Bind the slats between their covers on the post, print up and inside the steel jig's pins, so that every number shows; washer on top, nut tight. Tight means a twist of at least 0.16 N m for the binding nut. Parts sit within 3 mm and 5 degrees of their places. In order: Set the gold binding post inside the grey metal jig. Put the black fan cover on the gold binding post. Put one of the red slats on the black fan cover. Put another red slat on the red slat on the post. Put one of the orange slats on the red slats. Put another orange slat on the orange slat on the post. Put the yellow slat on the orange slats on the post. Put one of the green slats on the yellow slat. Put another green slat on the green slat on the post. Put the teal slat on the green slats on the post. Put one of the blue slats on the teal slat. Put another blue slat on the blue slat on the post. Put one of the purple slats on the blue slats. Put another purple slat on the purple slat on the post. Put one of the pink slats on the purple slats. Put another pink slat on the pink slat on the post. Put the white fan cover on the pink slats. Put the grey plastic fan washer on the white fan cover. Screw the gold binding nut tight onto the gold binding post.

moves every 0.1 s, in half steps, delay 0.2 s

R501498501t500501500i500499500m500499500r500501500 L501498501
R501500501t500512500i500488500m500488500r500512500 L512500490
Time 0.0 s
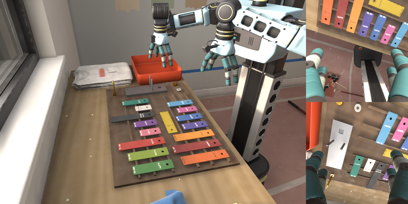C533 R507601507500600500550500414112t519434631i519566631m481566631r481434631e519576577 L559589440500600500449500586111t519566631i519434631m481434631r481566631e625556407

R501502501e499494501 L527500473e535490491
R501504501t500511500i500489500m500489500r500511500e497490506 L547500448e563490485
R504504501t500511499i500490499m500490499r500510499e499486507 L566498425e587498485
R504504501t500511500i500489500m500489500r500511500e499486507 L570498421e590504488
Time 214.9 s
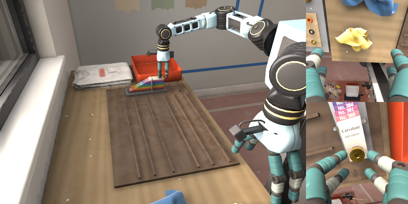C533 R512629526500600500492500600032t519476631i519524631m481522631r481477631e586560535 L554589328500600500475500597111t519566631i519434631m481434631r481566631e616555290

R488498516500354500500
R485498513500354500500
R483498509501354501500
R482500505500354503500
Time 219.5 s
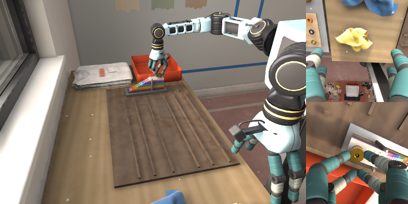C533 R505629530500600500414500450020t518482631i519518631m481507627r481493627e581566533 L554589328500600500475500597111t519566631i519434631m481434631r481566631e616555290

R525498493500648500500
R524498489500648500500
R522498485500648500500
R519498482500648500500
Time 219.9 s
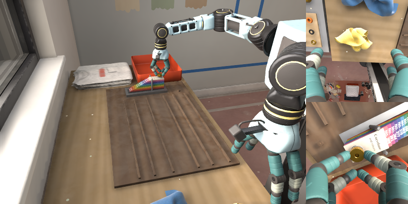C533 R509629530500600500405500530020t518482631i519518631m481507627r481493627e585562534 L554589328500600500475500597111t519566631i519434631m481434631r481566631e616555290

R513498480500648500500
R509498478500648500500
R503498476500648500500
R500498476500648500500
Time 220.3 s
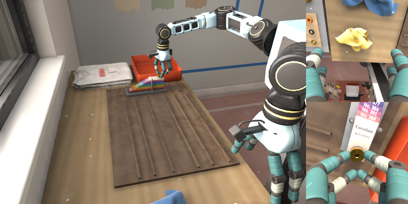C533 R511629528500600501459499591020t518482631i519518631m481507627r481493627e587559535 L554589328500600500475500597111t519566631i519434631m481434631r481566631e616555290

R495498476499648501500
R492498479499644501500
R491498483500622500500
R491498489500596500500
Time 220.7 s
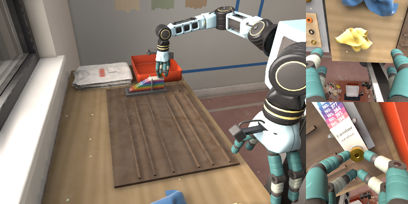C533 R511629524500600501540499592020t518482631i519518631m481507627r481493627e586560535 L554589328500600500475500597111t519566631i519434631m481434631r481566631e616555290

R495498493500560500500
hold
hold
hold
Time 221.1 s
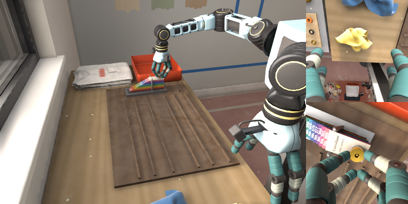C533 R509629522500600500585500553020t518482631i519518631m481507627r481493627e584562534 L554589328500600500475500597111t519566631i519434631m481434631r481566631e616555290

hold
hold
R503498500500498500500t500504499i500493498m500499500r500501500
R503498500500492500500t500499500i500499500m500501500r500501500
R506498503500474500500t500498500i500502500m500502500r500498500
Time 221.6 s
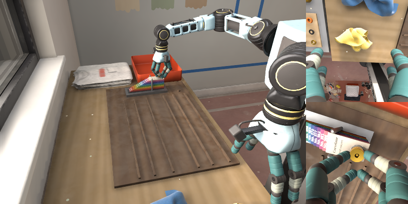C533 R509629522500600500587500549020t518482631i519518631m481507627r481493627e584562534 L554589328500600500475500597111t519566631i519434631m481434631r481566631e616555290

R509498505500450500500t500496500i500504500m500504500r500496500
R512498508500416500500t500495500i500506500m500509502r500489502
R513498512500388500500m500511503r500488503
R513498515500368500500t500499500i500501500m500511503r500489503
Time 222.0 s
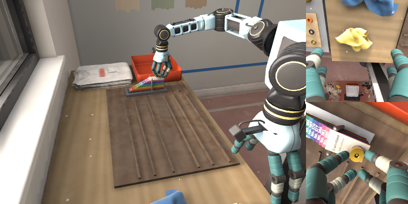C533 R510629522501600500577500564027t518479631i519521631m481510627r481491628e585562534 L554589328500600500475500597111t519566631i519434631m481434631r481566631e616555290

R512498519500360500500m500508502r500493502
R508498521499356501500r500495501
R501498523499356501500
R497498521499356501500m500502500
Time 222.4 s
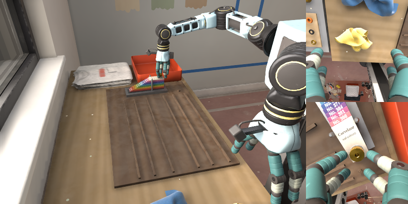C533 R512628525501600500515500599031t518476631i519524631m481521631r481479631e586560535 L554589328500600500475500597111t519566631i519434631m481434631r481566631e616555290

R492498520501356501500
R489498517501356501500
R486498515501356501500
R482498511500354500500
